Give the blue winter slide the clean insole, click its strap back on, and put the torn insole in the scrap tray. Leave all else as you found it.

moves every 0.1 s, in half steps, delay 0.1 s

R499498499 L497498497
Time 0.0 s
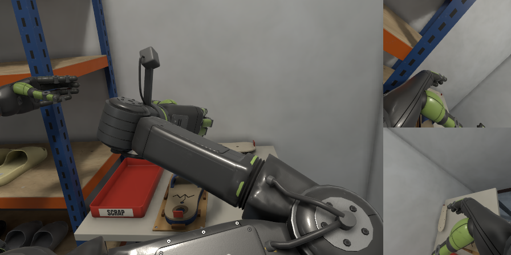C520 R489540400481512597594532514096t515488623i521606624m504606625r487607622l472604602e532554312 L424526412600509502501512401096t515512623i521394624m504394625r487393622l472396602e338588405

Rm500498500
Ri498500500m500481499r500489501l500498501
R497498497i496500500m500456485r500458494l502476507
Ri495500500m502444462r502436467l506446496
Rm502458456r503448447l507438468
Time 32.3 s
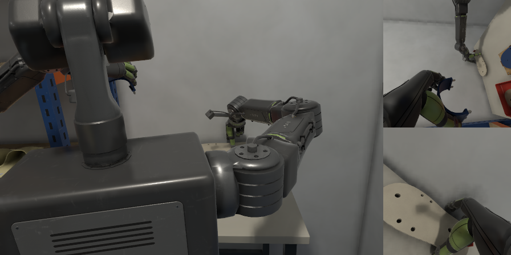C520 R531614516499600508500492600096t515488623i523606624m506606625r490540566l478539560e565558419 L445534443486564576408521466085t515504624i521403626m504405626r488408622l472407608e364542401

R497510497
R498504496
hold
hold
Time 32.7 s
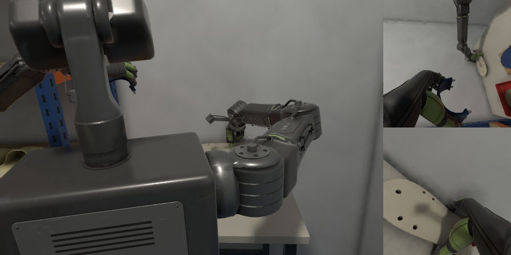C520 R531617516499600508500492600096t515488623i523606624m506606625r490540566l478539560e565560419 L445534443486563576408521466085t515504624i521403626m504405626r488408622l472407608e364542401

hold
hold
hold
hold
hold
hold
hold
hold
hold
R499498499
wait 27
Lt503471501m499508500
hold
hold
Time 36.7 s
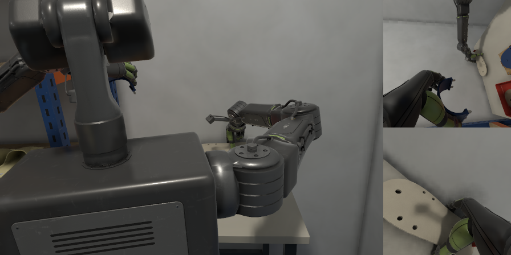C520 R531618516499600508500492600096t515488623i523606624m506606625r490540566l478539560e565560419 L445534443486563576408521466085t515504624i521403626m504405626r488408622l472407608e364542401

hold
hold
Lt500471500
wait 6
Lt499472501i500520502m500508500
hold
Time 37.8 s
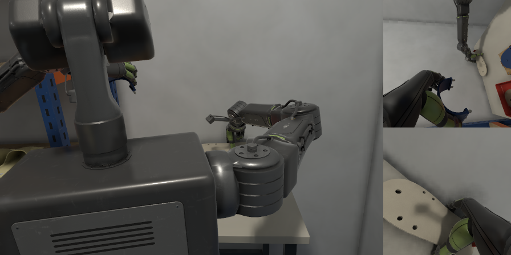C520 R531618516499600508500492600096t515488623i523606624m506606625r490540566l478539560e565560419 L445534443486563576408521466085t516504624i520403626m503405626r488408622l472407608e364542401

hold
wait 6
Lt502471500i500519501
hold
hold
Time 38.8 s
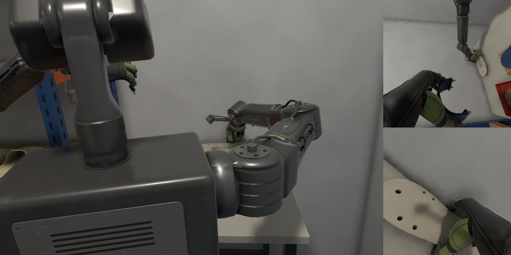C520 R531618516499600508500492600096t515488623i523606624m506606625r490540566l478539560e565560419 L445534443486563576408521466085t514504624i521404626m503405626r488408622l472407608e364542401

hold
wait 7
Lt503471501
hold
hold
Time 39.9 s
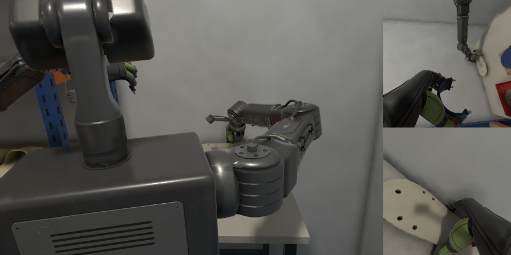C520 R531618516499600508500492600096t515488623i523606624m506606625r490540566l478539560e565560419 L445534443486563576408521466085t515504624i521404626m504405626r488408622l472407608e364542401

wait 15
Lt500471500i499519501m501507499
hold
hold
hold
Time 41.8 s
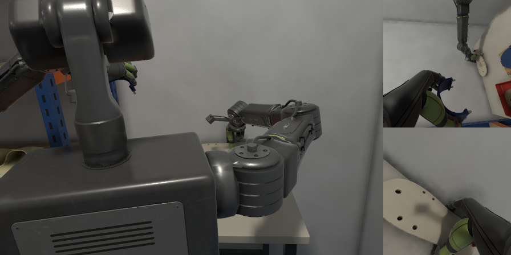C520 R531618516499600508500492600096t515488623i523606624m506606625r490540566l478539560e565560419 L445534443486563576408521466085t515504624i521403626m504405625r488408622l472407608e364542401

hold
hold
hold
hold
hold
hold
hold
hold
hold
hold
Lt502471500m500508500
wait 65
R499496499499500499500t500504501i500496501m500498500
R500494497496500499500t500509501i500492501m500495500
R500494497492502500500
